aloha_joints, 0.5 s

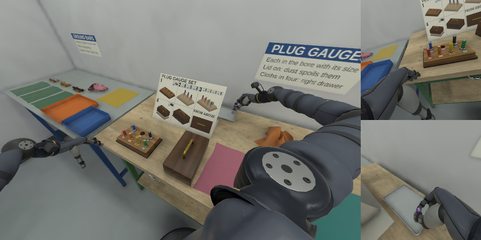R joints 85 111 -100 75 125 -35 5, 354 -742 1006, 40 34 -85, 65 -76 0, 3, tips 17 34 124, 17 58 126, 6 45 63, -10 43 56, -22 41 51. L joints 69 24 -71 61 99 -59 -20, 638 47 944, -24 -23 -94, -62 78 -3, 96, tips 15 12 123, 21 -106 124, 4 -106 125, -13 -107 122, -28 -104 102. Torso joints 732. Base. Head -41 41. Camera 114 -57 1451, 56 -49 -66, -66 -75 0
[1.212, 0.412, -1.236, 1.059, 1.734, -1.024, -0.351, 1.00, 0.015, 0.012, 0.123, 0.021, -0.106, 0.124, 0.004, -0.106, 0.125, -0.013, -0.107, 0.122, -0.028, -0.104, 0.102, 1.481, 1.940, -1.748, 1.311, 2.182, -0.606, 0.089, 0.03, 0.017, 0.034, 0.124, 0.017, 0.058, 0.126, 0.006, 0.045, 0.063, -0.010, 0.043, 0.056, -0.022, 0.041, 0.051, 0.732, 0.000, 0.000, 0.000, -0.722, 0.723]

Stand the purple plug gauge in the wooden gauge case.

[1.210, 0.411, -1.237, 1.056, 1.734, -1.022, -0.354, 1.00, 0.015, 0.012, 0.123, 0.021, -0.106, 0.124, 0.004, -0.106, 0.125, -0.013, -0.107, 0.122, -0.028, -0.104, 0.102, 1.277, 2.256, -1.609, 1.770, 2.066, -0.492, 0.318, 0.00, 0.019, 0.049, 0.119, 0.019, 0.044, 0.120, 0.006, 0.045, 0.063, -0.010, 0.044, 0.055, -0.021, 0.040, 0.051, 0.733, 0.000, 0.000, 0.000, -0.721, 0.722]
